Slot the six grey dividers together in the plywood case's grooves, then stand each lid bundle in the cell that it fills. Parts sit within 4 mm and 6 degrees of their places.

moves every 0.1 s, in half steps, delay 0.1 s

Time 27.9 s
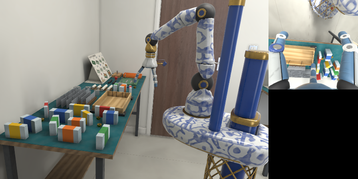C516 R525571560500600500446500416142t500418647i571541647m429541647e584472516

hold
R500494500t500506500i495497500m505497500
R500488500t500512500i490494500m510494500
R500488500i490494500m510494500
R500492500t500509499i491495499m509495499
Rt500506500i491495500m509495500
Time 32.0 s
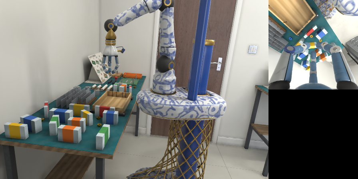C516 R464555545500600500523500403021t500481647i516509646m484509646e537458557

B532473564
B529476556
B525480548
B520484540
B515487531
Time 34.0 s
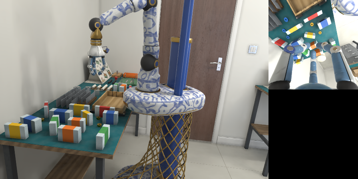C516 R450555531500600500545500411021t500481647i516509646m484509646e518458560

hold
hold
hold
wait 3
R498500501
R489500504501506502500
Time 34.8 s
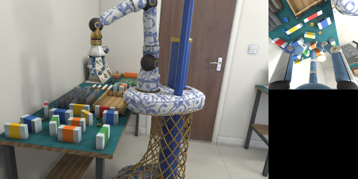C516 R450555531500600500545500411021t500481647i516509646m484509646e518458560

R469498508503518503500
R444498515506530504500
R417502523508544504500
R396508537508556506500e425518460
R378516551509566508500e405528468
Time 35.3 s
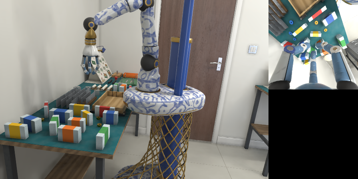C516 R439554534498600503525504403021t500481647i516509646m484509646e512459554

R367528570509576509500e390540480
R360542587507582508500e376554495
R361560608503588509500e369566518
R368576630501592510500e369580544
R386588645499594509500e379590568
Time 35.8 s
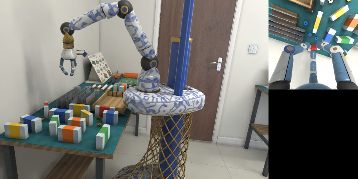C516 R401565557499599511450510414021t500481647i516509646m484509646e474476553

R407598657497592509500e395596590
R428602663495590510500e417598604
R450600660492584509500e439598609
R470594651491578509500e460592606
R487584633492568509500e479578596
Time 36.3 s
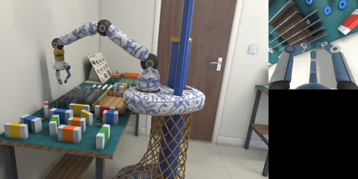C516 R381591597503600506403504475021t500481647i516509646m484509646e453503578

R499568610492556507500e491566579
R504550581494540506500e497548560
R504530551497524505500e502526537
R503512522501512502500
hold
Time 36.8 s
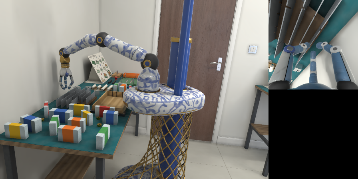C516 R380604619500600500401500514021t500481647i516509646m484509646e452514591

hold
hold
hold
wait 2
R499498498
hold
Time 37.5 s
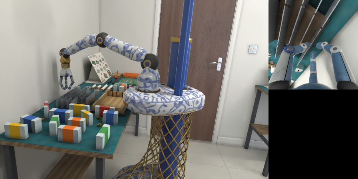C516 R380604619500600500401500514021t500481647i516509646m484509646e452514591

hold
R500500500
hold
R500506500
R502522499498500501500
R504536499
R502540499
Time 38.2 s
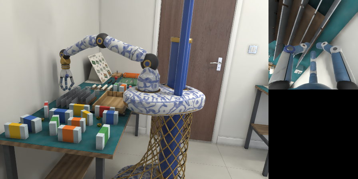C516 R380608618500600499401500514021t500481647i516509646m484509646e451516592

R502534499
R500524500
R500514500
R500506500
hold
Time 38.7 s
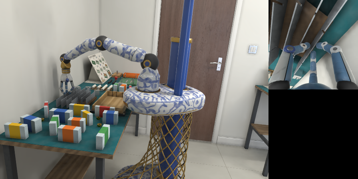C516 R380614618500600499401500515021t500481647i516509646m484509646e450519592

hold
Rt500504500i497498500m503498500
Rt500505500i496498500m504498500
Rt500505500m504497500
Rt500505500i496497500m504497500
Rt500505500i496497500m504497500
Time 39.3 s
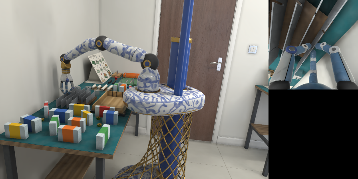C516 R380614618500600499401500515013t500486647i513508646m487508646e450519592

Rt500505500i496497500m504498500
Rt500503500i496497500m505498500
Rt500500499i495497500m500500499
Rt500499499i495497499m499500499
R500498500t500505498i495497497m505496497
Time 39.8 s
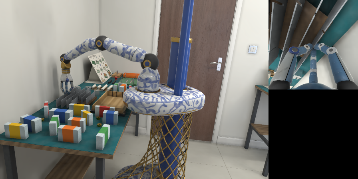C516 R380614618500600500401500515005t500489647i509505648m492506647e450519592

R500480500t500514494i486491490m515491492
R502458499t500521489i478487482m524486484
R509434497t500523486i476485479m525485481
R524420496t500521487
R558426491t500521487
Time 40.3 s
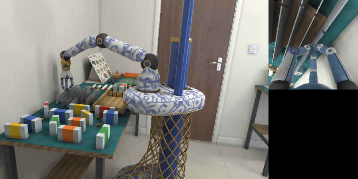C516 R382604618500600500401500514000t500491646i505504646m495504645e454509591

R596442485i477485480
R620466481
R630484478
R632496479499500496500
R633498477
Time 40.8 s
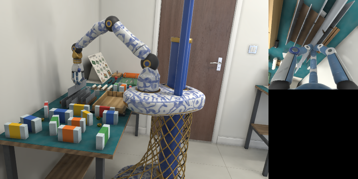C516 R408594614499600500401499514000t500491646i505504646m495504645e472482587

R634500478
R632500477499500496500
R624500480
R614502481
R595512483499500496500
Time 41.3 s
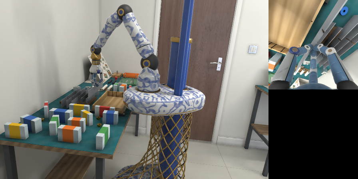C516 R442594609500600500401500514000t500491646i505504646m495504645e489469583

R574522488
R546528493
R524526496
R510518499
hold
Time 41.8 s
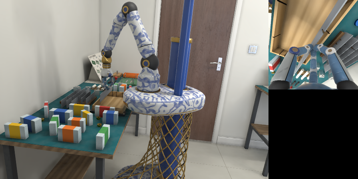C516 R456600607501600500401501514000t500491646i505504646m495504645e491468584

R500500500
hold
hold
R499504503501502497500
R499508503505502496500
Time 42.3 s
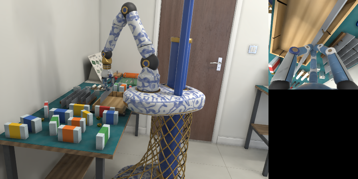C516 R456601607502600500401502515000t500491646i505504646m495504645e490469584

R498510501505502496500
R498508501
hold
R498504501
R500506500
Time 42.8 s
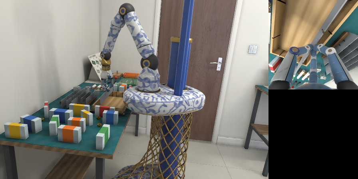C516 R455603608504600502401503516000t500491646i505504646m495504645e488470583

R498506501
R500506500
R499508498
R502506499
hold
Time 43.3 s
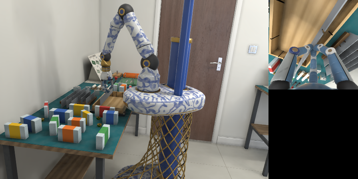C516 R455605607504600502401503516000t500491646i505504646m495504645e486471584

hold
R500500500
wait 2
R500514500
R499526498
R499530498
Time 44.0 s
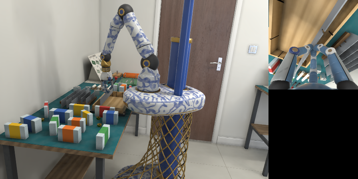C516 R456607607504600502401503516000t500491646i505504646m495504645e484473585

R500528500
R500524500
R500520500
R500514500
R500508500
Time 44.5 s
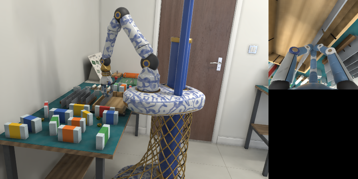C516 R455613607504600502401503516000t500491646i505504646m495504645e480476588

hold
R500500500
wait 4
R501500502
hold
hold
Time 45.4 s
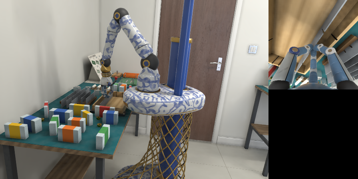C516 R455614608504600502401503516000t500491646i505504646m495504645e479477588

hold
Rt500511494i487492491m512492491
R498500501t500501500i499500500m501500500
Rt500499500i501500500m499500500
Rt500499500i501501500m499501500
R500500500t500498499i502500499m498501499
R500494500t500498499i502501499
R496476501t500492499i508504500m493503500
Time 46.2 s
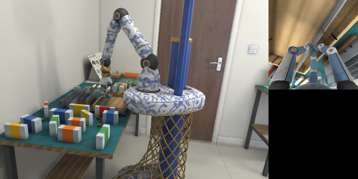C516 R455614608504600502401503516005t500487647i508506646m492506645e480476588

R486458503m492503501
R464448506t500495500
R438448510
R408460516i502500500
R387476521499500503500
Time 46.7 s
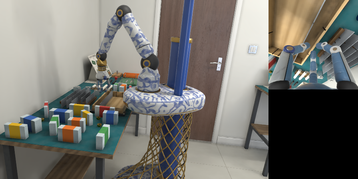C516 R446603609504600502401503516020t500481646i515509646m485509646e483473584

R377490522m499500500
R375498523499498504500
R375502523499498504500
R377502522
R382504520499500504500
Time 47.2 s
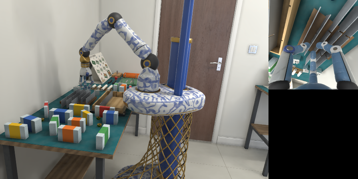C516 R414600614502600501401502515021t500481646i516509646m484509646e470484587

R392506519
R413514516
R432524512
R458530506
R478530503
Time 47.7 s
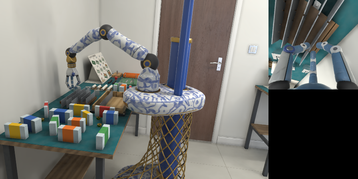C516 R390605618501600500401501515021t500481646i516509646m484509646e456504590

R492518503
R498506501499498503500
hold
hold
R503508495
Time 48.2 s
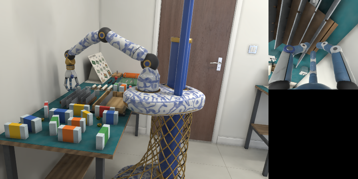C516 R389607618500600500401500514021t500481646i516509646m484509646e455506591

R503518491
R502528493
R501530497
R502526499
R500518500
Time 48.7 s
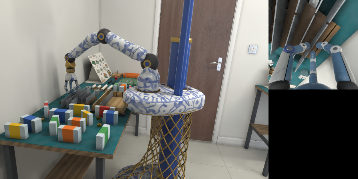C516 R389613617500600500401500514021t500481646i516509646m484509646e454509591

hold
R500502500
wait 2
Rt500502500i498499500m502499500
Rt500504500i496498500m504498500
Rt500504500
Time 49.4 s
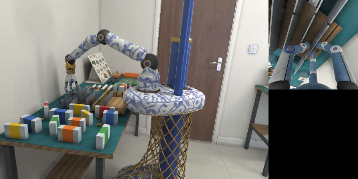C516 R389614617500600500401500514021t500481646i516509646m484509646e453509591

Rt500504500i496498500m504498500
Rt500504500i496498500m504498500
Rt500504500i496498500m504498500
Rt500504500i496498500m504498500
Rt500504500i496498500m504498500
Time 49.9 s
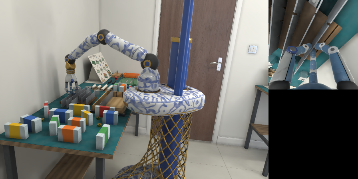C516 R389614617500600500401500514008t500487646i511506647m490506646e453509591

Rt500499500i496497500m504497500
R500496500t500499500i495497500m499500500
R500480500t500502499i498498499m502498499
R500460500t500511495i490493493m511493493
R504436499t500519490i481488484m521488485
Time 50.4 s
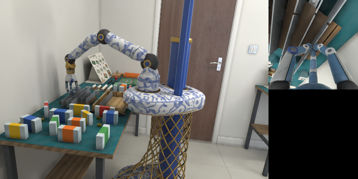C516 R389613617500600500401500514004t500487647i506504648m492505647e454508591

R510422499502504499500t500523487i475485479m526485480
R530430496502524499500i476486480m524486480
R552448491500546500500t500521487
R564468489498560501500
R562484490500564500500
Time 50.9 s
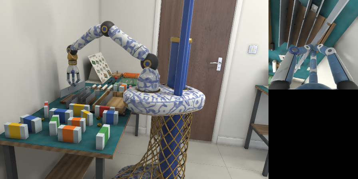C516 R395597616500600501405499530000t500491646i505504646m494504646e461495587

R558494491500566500500e528460482
R554498492500566500500
R552498493500564500500
R550498492499564498500
R548500492499564498500
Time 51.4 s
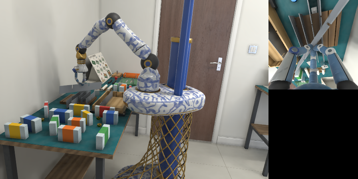C516 R410595614499600501438499578000t500491646i505504646m494504646e468484581

R546500493500564500500
R544498494500564500500
R544498494500566500500
R544500494498566501500
R544500492498564501500
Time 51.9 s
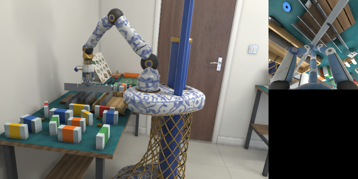C516 R422595612499600501492499600000t500491646i505504646m494504646e472478576

R544498492500564500500
R544498492500564500500
R544500494500564500500
R544500494499564498500
R544500494499564498500
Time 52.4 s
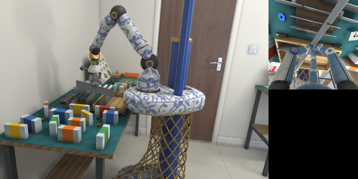C516 R435595610499600500554500584000t500491646i505504646m494504646e477474570

R546498491500564500500
R550498492498564501500
R550500492498564501500
R552500491500564500500
R554500492500562500500
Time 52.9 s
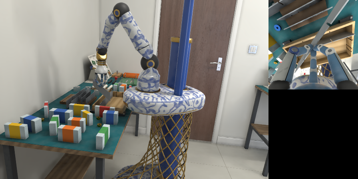C516 R448595609498600500592502540000t500491646i505504646m494504646e482470566

R556502492500558500500
R556506492499554498500
R550512492499546498500
R542520492499538498500
R530524494500522500500
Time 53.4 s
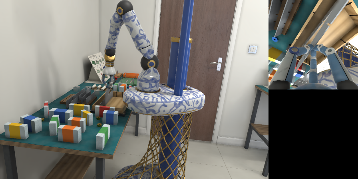C516 R461597607498600500600502492000t500491646i505504646m494504646e485468565

R518526498500508500500
R508516499
R502506499
R500500500500500500500
hold
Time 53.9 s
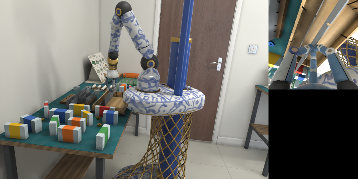C516 R465601606498600500599502486000t500491646i505504646m494504646e483469567

hold
hold
R498500501498500501500
R497504503495500504500
R497508503493498504500
R499508503
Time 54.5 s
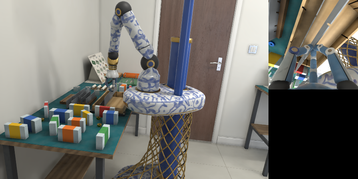C516 R464601607497600499599502485000t500491646i505504646m494504646e483470568

R502506499
R502504499
R503504501
R503506501
R502506499
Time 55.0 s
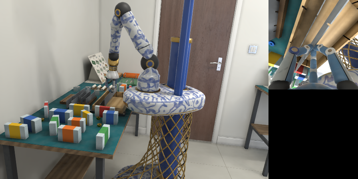C516 R465603607496600497599503486000t500491646i505504646m494504646e482471571

R499508498
R497508499
hold
hold
hold
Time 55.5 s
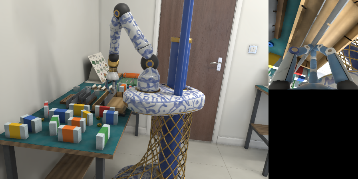C516 R464605607496600497599503486000t500491646i505504646m494504646e481471572

R500512500
R501526502
R501532502
R500528500
R501524497
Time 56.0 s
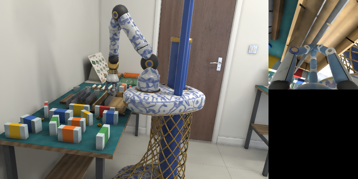C516 R464610607496600497599503486000t500491646i505504646m494504646e477475576

R502520499
R500512500
R500506500
hold
R500502500
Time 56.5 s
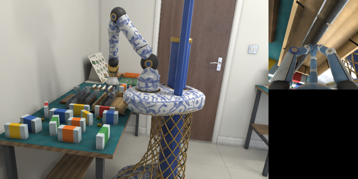C516 R464614607496600497599503486000t500491646i505504646m494504646e476476579

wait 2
Rt500511494i488492491m513492491
R502500499t500500501i499500500m501500500
Rt500499500i501500500m499500500
Rt500499500i501500500m499500500
R500498500t500498499i501501499m498500499
R500492500t500498499i502501499m498501499
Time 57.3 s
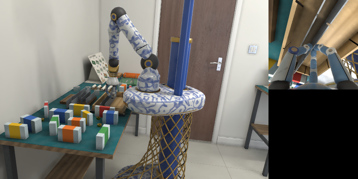C516 R465614607496600497599504486003t500489647i507505646m493505646e476476579

R496476501t500492499i508504500m493504500
R489458504t500492500m493504501
R467446509t500495500i507503501e518480460
R444446515m496501501
R415456524t500501500
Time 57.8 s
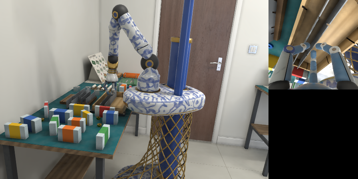C516 R460605608496600497599504486020t500480646i515509646m486509647e479472571

R392470532501500497500i501500500
R380486534i501500500
R377496535502500499500
R377500535504500499500
R377500535
